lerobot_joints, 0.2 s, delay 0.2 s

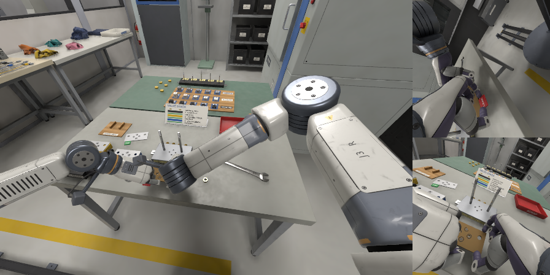R joints 99 4 -114 113 47 -75 139, 458 107 44, 6 31 -95, 98 -19 0, 31, tips 16 15 112, 16 77 113, 6 45 62, -10 43 56, -22 42 51. L joints 56 69 -68 122 97 -51 -65, 440 191 39, 33 -6 -94, 18 98 0, 13, tips 18 -27 107, 19 -65 108, 6 -45 63, -10 -43 56, -22 -42 51. Torso joints 556. Base. Head -2 43. Camera 133 -4 533, 73 -3 -68, -4 -100 0
{"right_j1.pos": 98.6, "right_j2.pos": 4.0, "right_j3.pos": -113.9, "right_j4.pos": 112.7, "right_j5.pos": 47.2, "right_j6.pos": -74.9, "right_j7.pos": 139.0, "right_grip.pos": 32, "right_thumb_x.pos": 15.8, "right_thumb_y.pos": 15.3, "right_thumb_z.pos": 112.1, "right_index_x.pos": 15.8, "right_index_y.pos": 77.3, "right_index_z.pos": 112.8, "right_middle_x.pos": 6.1, "right_middle_y.pos": 45.4, "right_middle_z.pos": 62.5, "right_ring_x.pos": -9.7, "right_ring_y.pos": 42.7, "right_ring_z.pos": 55.9, "right_little_x.pos": -22.1, "right_little_y.pos": 41.6, "right_little_z.pos": 51.0, "left_j1.pos": 55.9, "left_j2.pos": 69.4, "left_j3.pos": -67.6, "left_j4.pos": 121.6, "left_j5.pos": 96.9, "left_j6.pos": -51.3, "left_j7.pos": -65.1, "left_grip.pos": 14, "left_thumb_x.pos": 17.6, "left_thumb_y.pos": -27.2, "left_thumb_z.pos": 107.2, "left_index_x.pos": 18.8, "left_index_y.pos": -65.3, "left_index_z.pos": 108.1, "left_middle_x.pos": 6.2, "left_middle_y.pos": -45.4, "left_middle_z.pos": 62.9, "left_ring_x.pos": -10.2, "left_ring_y.pos": -43.0, "left_ring_z.pos": 56.0, "left_little_x.pos": -22.2, "left_little_y.pos": -41.9, "left_little_z.pos": 51.1, "t1.pos": 555.7, "forward.pos": 0.0, "left.pos": 0.0, "turn_left.pos": 0.0, "pan.pos": -2.5, "tilt.pos": 42.9}

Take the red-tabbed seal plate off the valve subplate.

{"right_j1.pos": 92.0, "right_j2.pos": 4.4, "right_j3.pos": -114.0, "right_j4.pos": 110.8, "right_j5.pos": 41.4, "right_j6.pos": -76.3, "right_j7.pos": 138.1, "right_grip.pos": 17, "right_thumb_x.pos": 15.5, "right_thumb_y.pos": 35.4, "right_thumb_z.pos": 106.9, "right_index_x.pos": 18.6, "right_index_y.pos": 58.4, "right_index_z.pos": 105.9, "right_middle_x.pos": 6.1, "right_middle_y.pos": 45.4, "right_middle_z.pos": 62.4, "right_ring_x.pos": -9.8, "right_ring_y.pos": 42.8, "right_ring_z.pos": 55.6, "right_little_x.pos": -21.8, "right_little_y.pos": 41.6, "right_little_z.pos": 51.0, "left_j1.pos": 52.7, "left_j2.pos": 68.5, "left_j3.pos": -69.5, "left_j4.pos": 119.7, "left_j5.pos": 94.6, "left_j6.pos": -48.0, "left_j7.pos": -67.4, "left_grip.pos": 0, "left_thumb_x.pos": 17.7, "left_thumb_y.pos": -41.3, "left_thumb_z.pos": 100.1, "left_index_x.pos": 20.7, "left_index_y.pos": -50.2, "left_index_z.pos": 100.0, "left_middle_x.pos": 6.2, "left_middle_y.pos": -45.4, "left_middle_z.pos": 62.9, "left_ring_x.pos": -10.3, "left_ring_y.pos": -43.0, "left_ring_z.pos": 56.1, "left_little_x.pos": -21.8, "left_little_y.pos": -41.9, "left_little_z.pos": 51.9, "t1.pos": 557.8, "forward.pos": 0.0, "left.pos": 0.0, "turn_left.pos": 0.0, "pan.pos": -2.5, "tilt.pos": 42.9}
